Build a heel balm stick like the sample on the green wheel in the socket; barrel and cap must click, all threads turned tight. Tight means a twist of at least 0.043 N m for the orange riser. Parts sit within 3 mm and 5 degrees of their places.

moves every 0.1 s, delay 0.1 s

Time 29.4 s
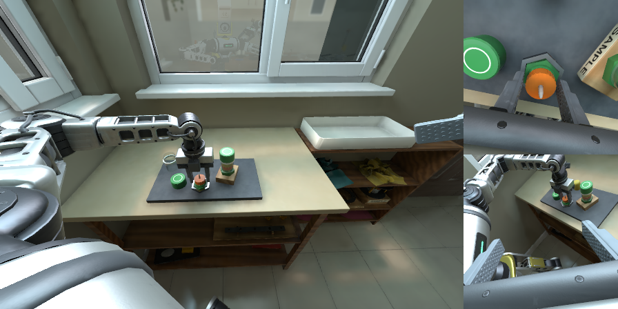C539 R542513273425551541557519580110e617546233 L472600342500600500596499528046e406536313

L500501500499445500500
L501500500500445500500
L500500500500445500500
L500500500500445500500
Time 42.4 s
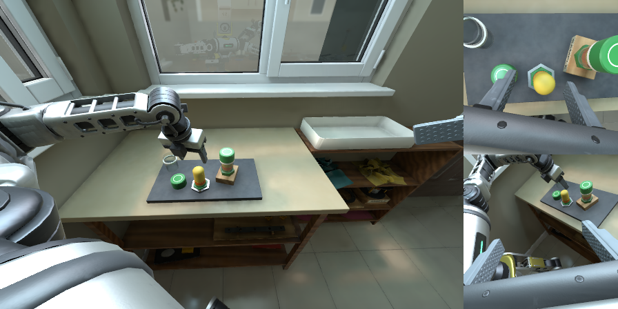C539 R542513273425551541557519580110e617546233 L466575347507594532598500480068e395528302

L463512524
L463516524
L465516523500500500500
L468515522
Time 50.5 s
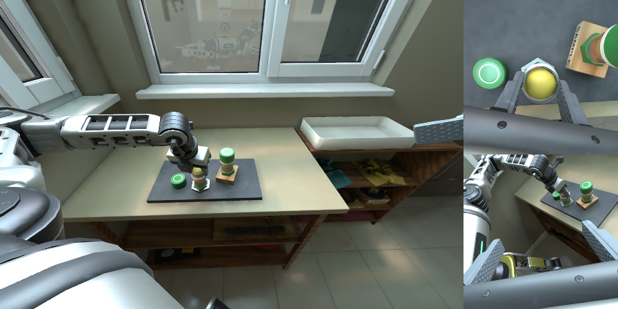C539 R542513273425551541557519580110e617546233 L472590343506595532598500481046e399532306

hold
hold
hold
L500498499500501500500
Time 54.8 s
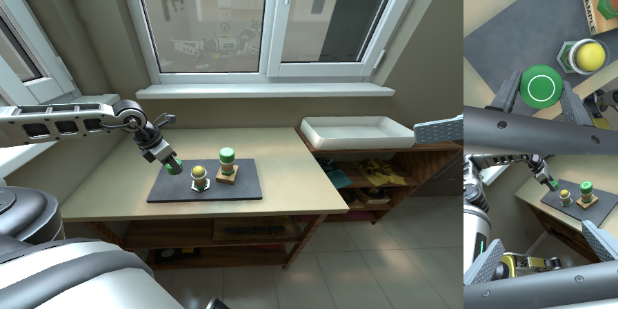C539 R542513273425551541557519580110e617546233 L452584345520596522575500434052e387522287

L520486499500481500500
L524493498500481500500
L525498498500482500500
L526501498500483500500
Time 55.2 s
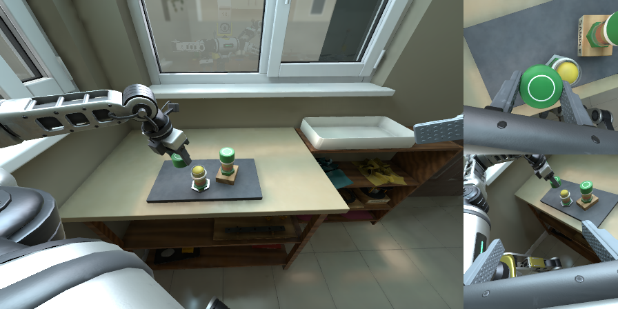C539 R542513273425551541557519580110e617546233 L462577344512596527592500460052e392526298

L523503498500486500500
L519503498500489500500
L512502498500493500500
L505501499500497500500
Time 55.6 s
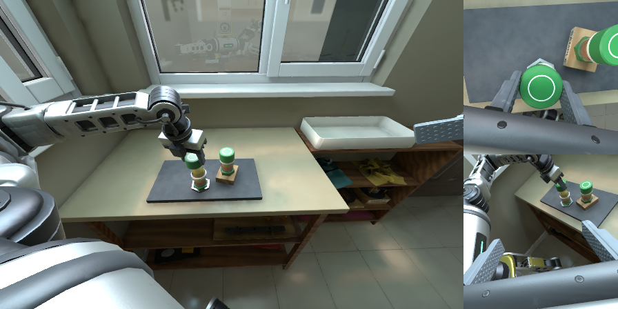C539 R542513273425551541557519580110e617545232 L471578343506596529598500479052e399531307

hold
hold
L499509500
L499516500
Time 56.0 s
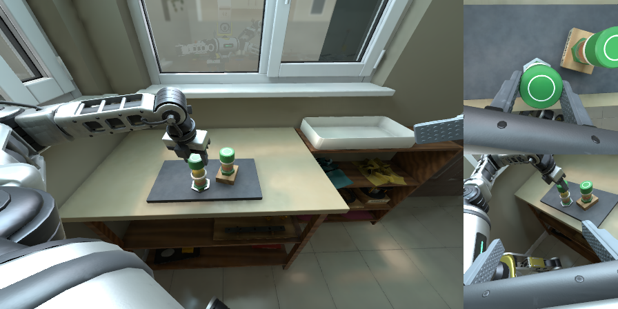C539 R542513273425551541557519580110e617546233 L472579343506596529598500480052e400531307

L500517500
L500513500
L500512499
L500511500
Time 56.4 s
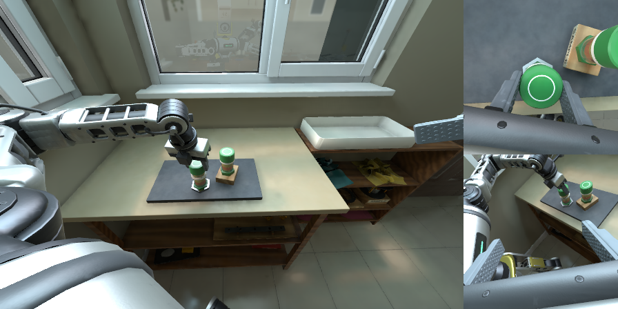C539 R542513273425551541557519580110e617546232 L472585343506596529598500480052e400532307

L500511500
L500510499499500500500
L499512498498500500500
L499515498
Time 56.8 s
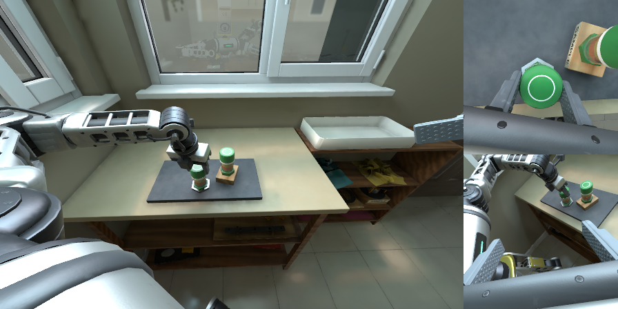C539 R542513273425551541557519580110e617546233 L472589343506595529598500480052e399533307

L499515498497500501500e501500502
hold
hold
hold
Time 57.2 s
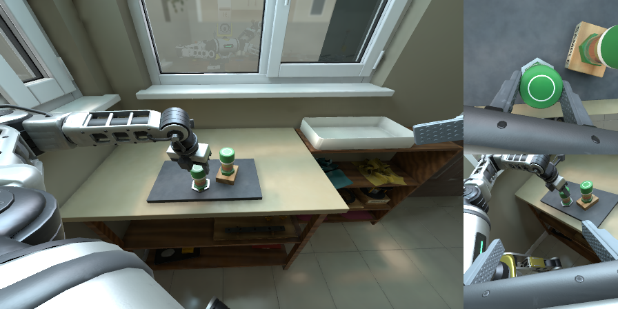C539 R542513273425551541557519580110e617546233 L472589344506595529598500480052e399532308

L499507499498500500500
L500500500499500500500
L500497500
L500495500
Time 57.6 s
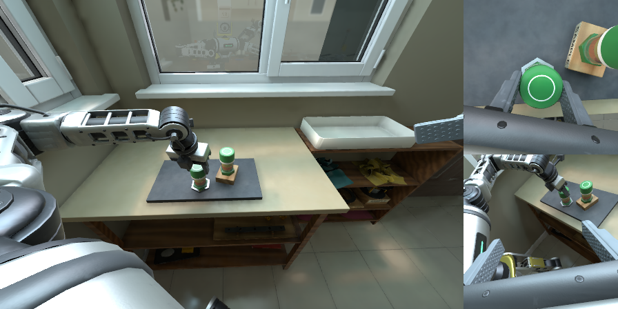C539 R542513273425551541557519580110e617545233 L472588343506596529598500480052e399532307

hold
L500498500
hold
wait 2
L500503500
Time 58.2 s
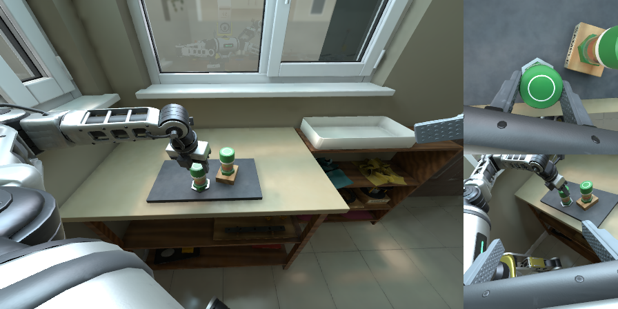C539 R542513273425551541557519580110e617545233 L472587343506596529598500480052e399532307

L500505500
L500504500
hold
hold
L500501500500500500524
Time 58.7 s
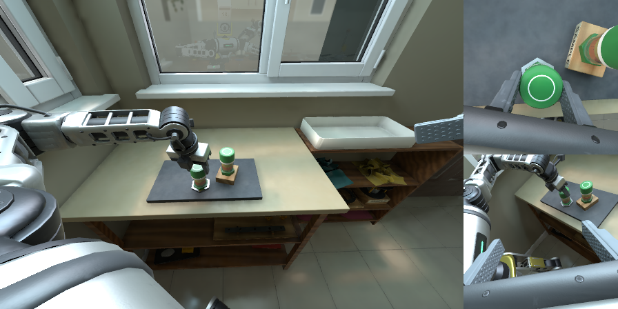C539 R542513273425551541557519580110e617545233 L472589343506596529598500480052e399532307

hold
hold
hold
L500499500
L500491499
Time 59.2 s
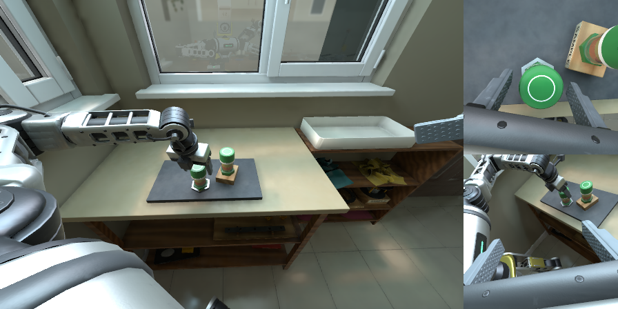C539 R542513273425551541557519580110e617545233 L472589343506596529598500480076e399532307

L500482499
L499474496
L498468493
L498463488
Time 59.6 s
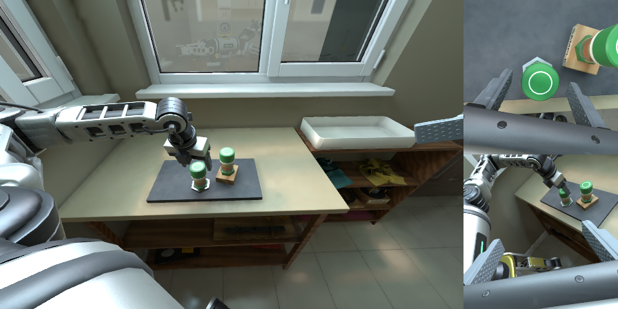C539 R542513273425551541557519580110e617545233 L472580342506596529598499480076e399530306

L497462484500500501500
L496465483
L496470485
L497477488
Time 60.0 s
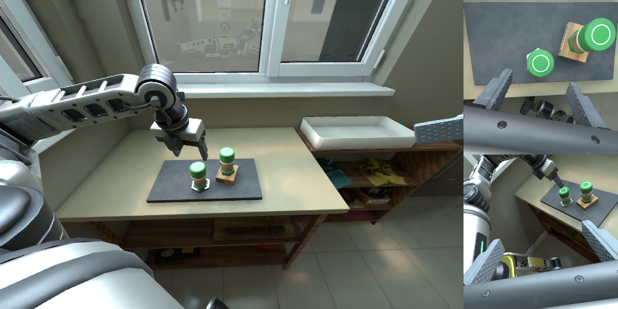C539 R542513273425551541557519580110e617545233 L470564335506596529598500480076e398527306

L499483491
L500491495
hold
hold
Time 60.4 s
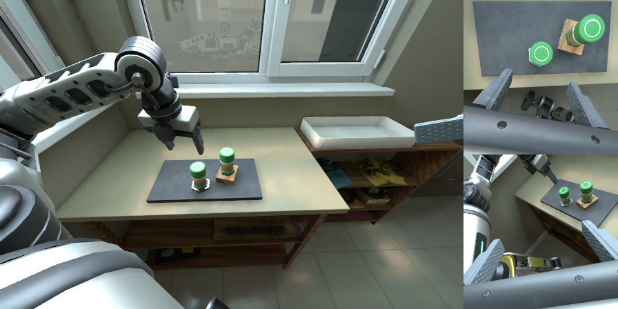C539 R542513273425551541557519580110e617545233 L470558332506596529598500480076e399526306

hold
hold
hold
hold
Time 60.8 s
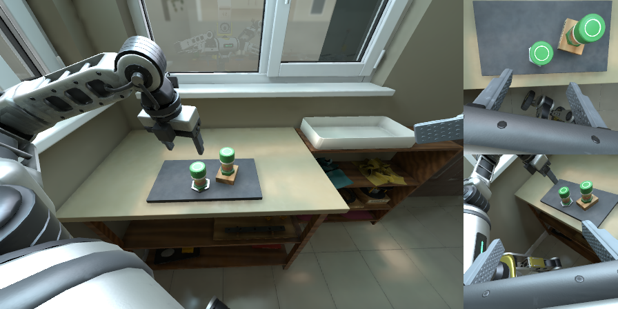C539 R542513273425551541557519580110e617545233 L470558332506596529598500480076e399526306

hold
hold
hold
hold
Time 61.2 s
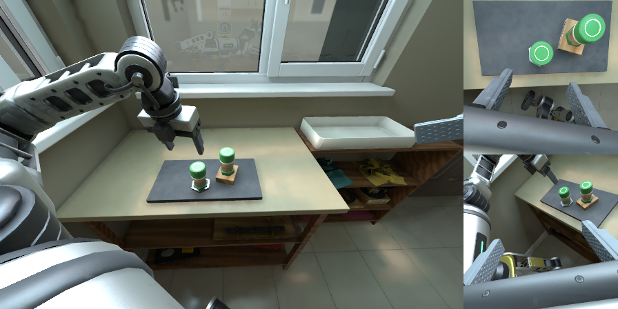C539 R542513273425551541557519580110e617545233 L470558332506596529598500480076e399526306

done
